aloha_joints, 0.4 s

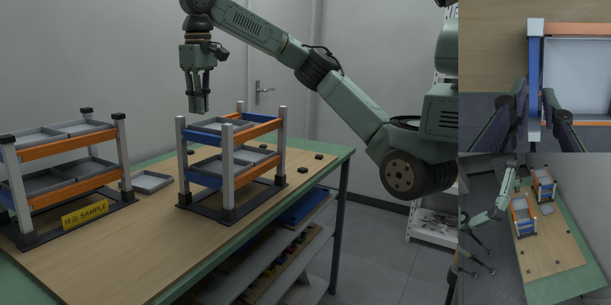R joints 28 120 -69 75 116 -115 58, 707 136 315, 1 -1 -100, 0 -100 1, 18. Torso joints 612. Base. Camera 157 759 461, 57 -76 -31, -81 -59 -1
[0.496, 2.102, -1.213, 1.308, 2.025, -2.012, 1.014, 0.15, 0.612, 0.000, 0.000, 0.000]

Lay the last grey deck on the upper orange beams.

[0.443, 2.130, -1.239, 1.254, 2.018, -2.012, 0.990, 0.27, 0.613, 0.000, 0.000, 0.000]
